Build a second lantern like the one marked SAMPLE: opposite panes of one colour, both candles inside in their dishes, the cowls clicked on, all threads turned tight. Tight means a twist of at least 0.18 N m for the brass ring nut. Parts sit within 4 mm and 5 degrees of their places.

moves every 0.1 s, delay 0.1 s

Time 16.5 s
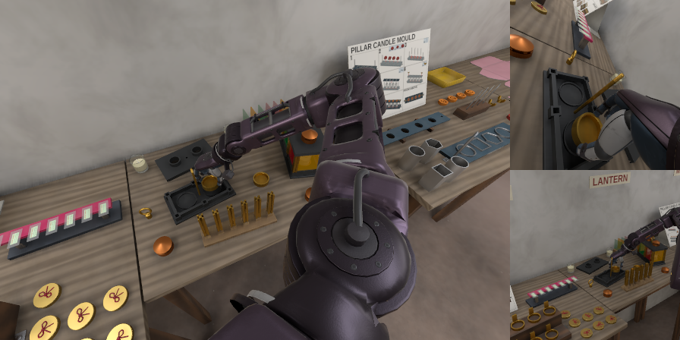C550 R465634352500600500402500522030t513509605i513567606m505538553r492535548l482535543e544555339 E444550

Rr500501499
R500499499
hold
hold
R500500500
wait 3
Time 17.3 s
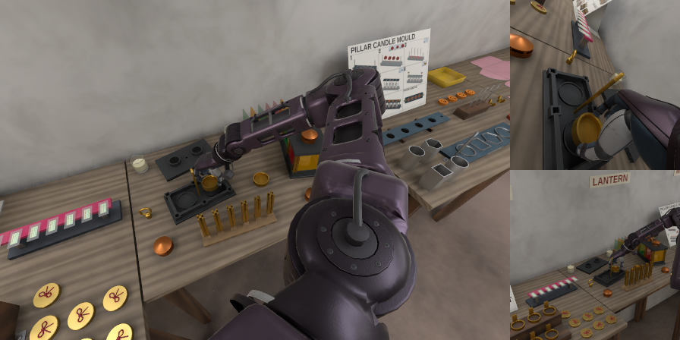C550 R465634353500600500402500522030t513509605i513567606m505538552r492535547l482535543e544555339 E444550

hold
R501499498502500500500
hold
R501501498502500500500
R500504498
R499506498
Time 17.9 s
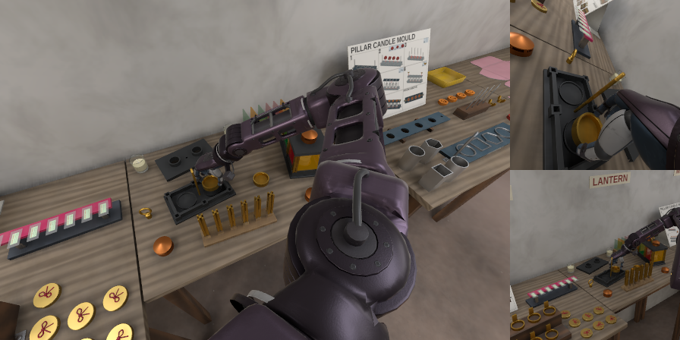C550 R465634352500600502402499522030t513509605i513567606m505538552r492535547l482535543e544555338 E444550

R499506499
R500505499
R500505499
R500506499
R499506499
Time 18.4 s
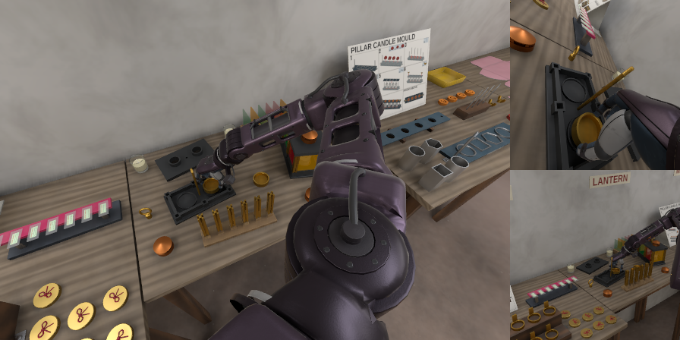C550 R465637352500600502402499522030t513509605i513567606m505538552r492535547l482535543e543556339 E444550

R499505499
hold
hold
hold
Rt502512499i501487498
R500499499t500503500i500497500
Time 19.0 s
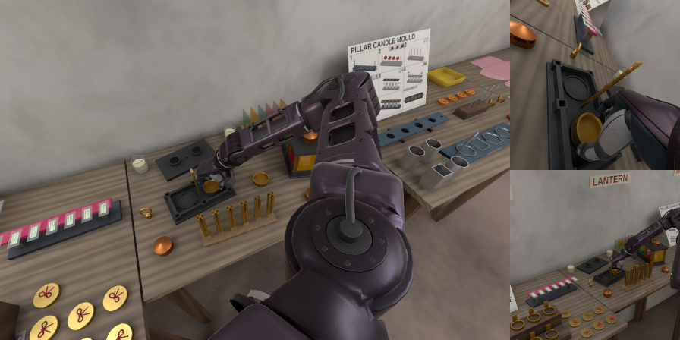C550 R465639352500600502402499522030t513509605i513567606m505538552r492535547l482535543e542557339 E444550

R500498499t500498500i500502500
R500496499t499497500i500504500
R500489498t499494500i500507500m500500501r500500501l500500501
R502482499500499500500t500488500i500512500m500499505
R511477501500496500500t500491500i500509500r500499505l500498505
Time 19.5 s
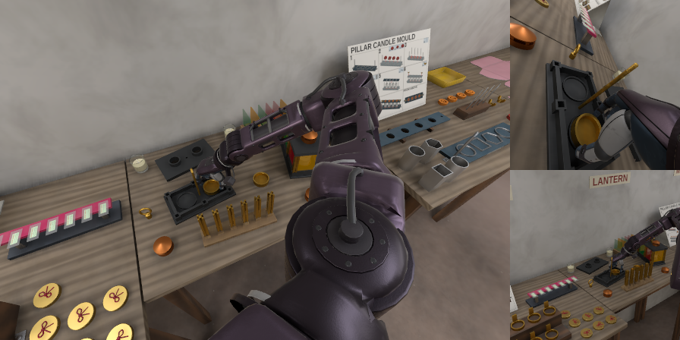C550 R465637352500600502402499522036t513506605i513572606m505538553r492535548l482535543e543557339 E444550

R522478504500493500500t500496500m500500505r500500504l500499503
R534486507499489500500m500500505r500499503
R543496509499485499500m500500505r500500502l500500501
R547504510500483499500
R547508510500481500500r500499503l501499503
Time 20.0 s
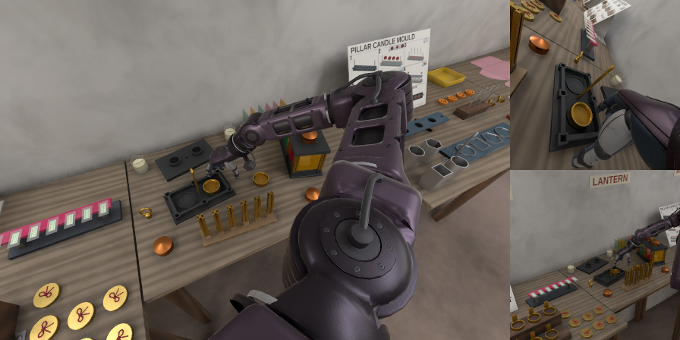C550 R477630355500600501400500508048t512498605i513581606m505537561r492534552l482533547e555554334 E444550

R546509510499481500500
R544509509499482500500
R537508508500485500500
R528507506500488500500
R515504503
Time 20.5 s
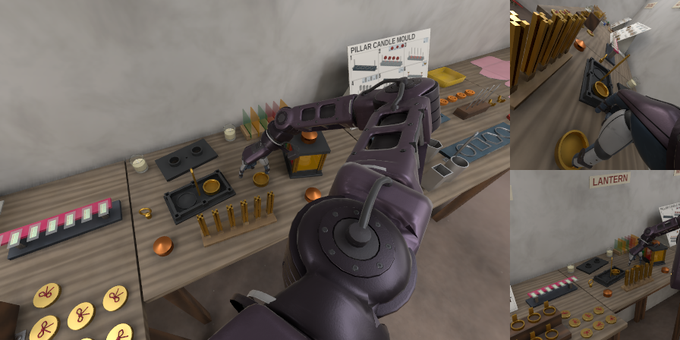C550 R500634360499600500402499479048t512498605i513581606m505537562r492533555l482532550e562554329 E444550

hold
hold
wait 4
R499500499
hold
hold
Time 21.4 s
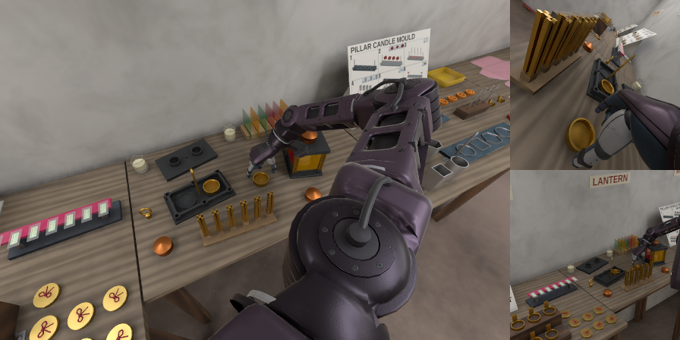C550 R503635361500600500404500473048t512498605i513581606m505537562r492533555l482532550e562555329 E444550

hold
R499506500t500503500i500496500
R499513500
R499516500500500499500t500503500
R500512499t500503500i500497500
R500507499i500497500
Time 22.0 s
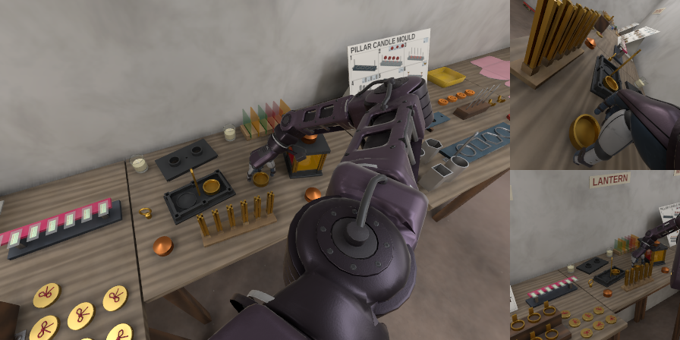C550 R503640361500600500404500473043t512501605i513577606m505537562r492533555l482532550e559555331 E444550

R500503499t500503500i500497500
R499501499i500497500
Rt500502500i500497500
Rt500502500i500497500
Rt500497500i499497500
Ri499497500
R499498499i500497500
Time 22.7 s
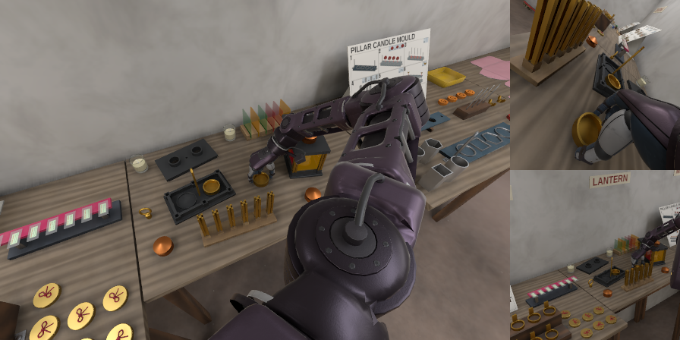C550 R503642361500600500404500473037t512504605i513570606m505537562r492533555l482532550e558555331 E444550

R499493499t500498500i500496500
R499486499t500498500
R500472499i500495500
R500459499t500498500i500494500
R500449499i500494500
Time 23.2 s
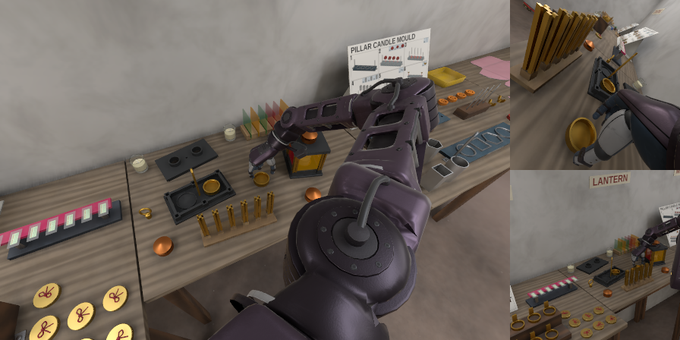C550 R503634361500600500404500473038t512500605i512565606m505537562r492533555l482532550e561555329 E444550

R499446498t500498500i500493500
R498444498i500493500
R494446497500498500500t500498500i500493500
R484458494500492500500i500493500
R472471490500484500500i501493500
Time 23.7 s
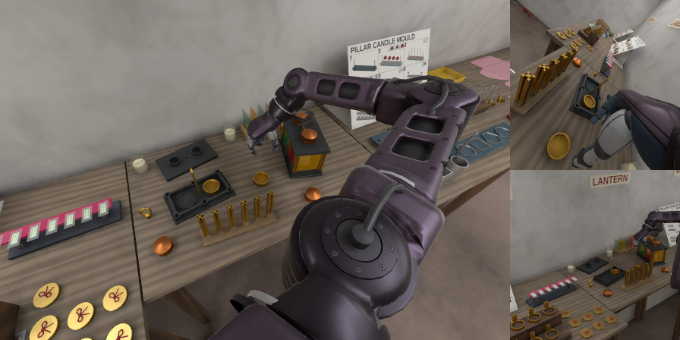C550 R502608361500600501404501472036t512497605i513555606m505537562r492533555l482532550e569552323 E444550

R459485486499477500500t500499500i501493500
R451495483499474500500t500499500i501493500
R448500480499472500500i501493499
R447500480500472500500t501502500
R448499480500472500500t501510501i502491496m500500499r500501499l500501499
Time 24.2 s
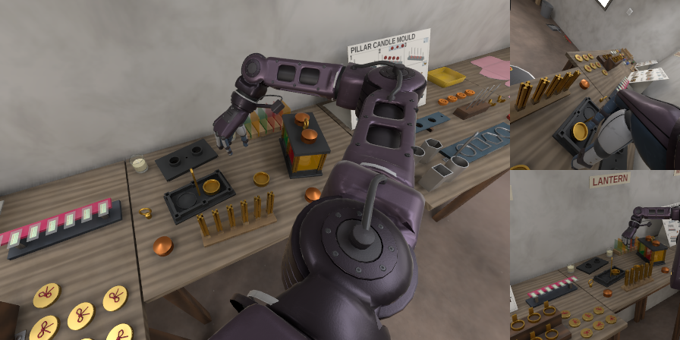C550 R481603353500600500423500436032t512496605i514544606m505537562r492533555l482532550e555552334 E444550

R448500480500472500500t500503500i500498500m499500500r499500500l500501500
R448500480500472500500t500502499e440498516
R449501480500473500500t500500499m500500501r500500501l500500501
R454506482500474500500t500502499
R462515485500477500500t500505500
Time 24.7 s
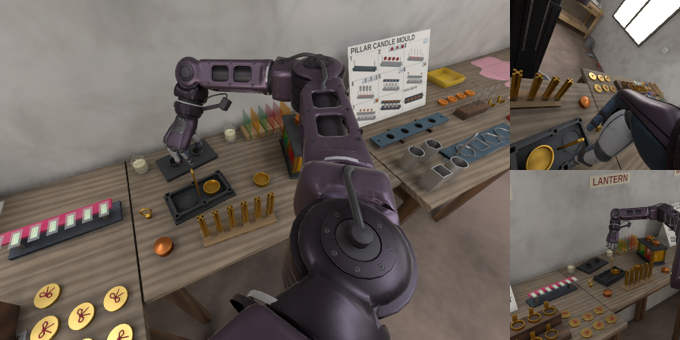C550 R456604344501600500461500408024t513502605i514541605m505537562r492534555l482533550e526552343 E444550

R475530490501486501500t500507500
R487544495501494501500t500508500e475504498
R497553498t500507500e483513498
R500552500t500508500e485518498
R501545499t500508500
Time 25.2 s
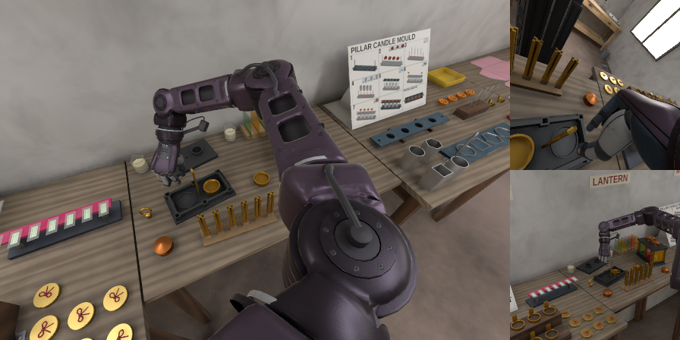C550 R447622341500600500478500402015t513511604i514540605m505537563r492534556l482533550e507554343 E444550

R500535499t500508500
R500519499t500507500
R500507498t500507500
Rt500507500
Rt500507500
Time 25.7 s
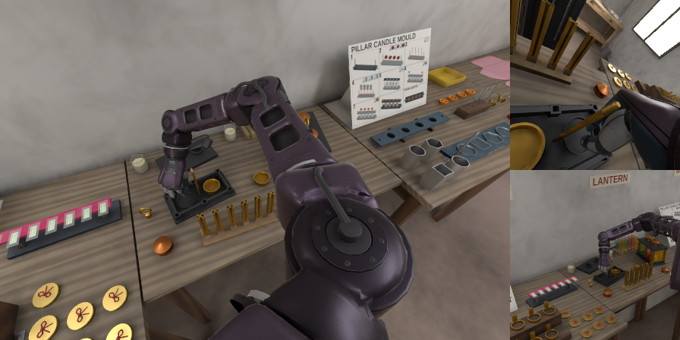C550 R447634341500600500478500402004t513522605i514540605m505537563r492534556l482533550e504561342 E444550

Rt500506500
Rt500506500
Rt500506500
R501499499t500506500
Rt500506500
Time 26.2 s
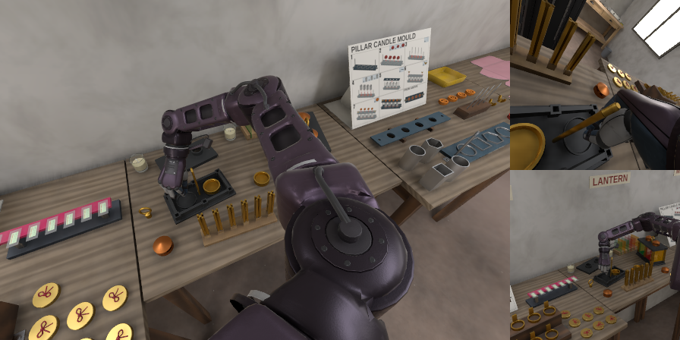C550 R447633341500600500478500402000t513530605i514541605m505537563r492534556l482533550e504561342 E444550

Rt500506499
Rt500506498i501496499m500500498r500500499l500500499
Rt500504498i501496499r500500498l500500498
Rt500505498i501495498m500500497
Rm500500497r500500498l500500498
R500492499t500502499i500499500m500500498
R501479499t500488501i498517503m500500501r499500500l501500500
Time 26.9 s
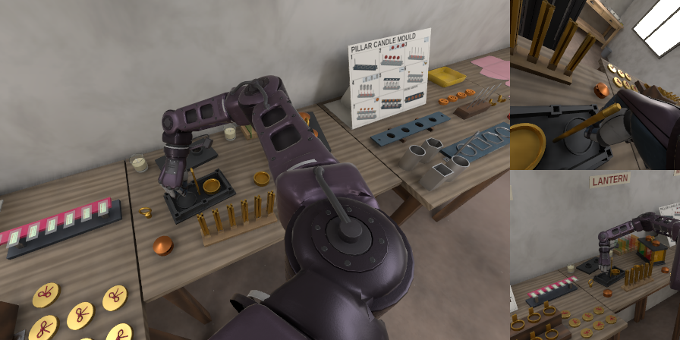C550 R447633341500600500478500402000t512532605i515540605m505537560r492534554l482533548e504560342 E444550

R504465500t500472501i498530503m500500503r500500502l500500501
R508454501t500468499i498537500m500500503l500499502e516474504
R514450503500502500500t500476499i499529498m500500502l500500501e524473504
R521453506500506500500t500488498i500518497r500500501l500500501
R528462508500512499500
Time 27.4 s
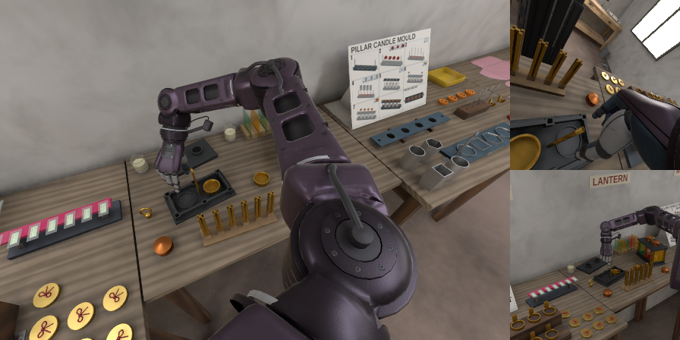C550 R450617342500600501477501403039t513502605i513572608m505537562r492534555l482533549e511552343 E444550

R531473510499520500500i500505498
R534484511499526500500i500504498
R540492514499528500500i500504498
R544499514500528500500i500504498
R545506515500529499500i500504498
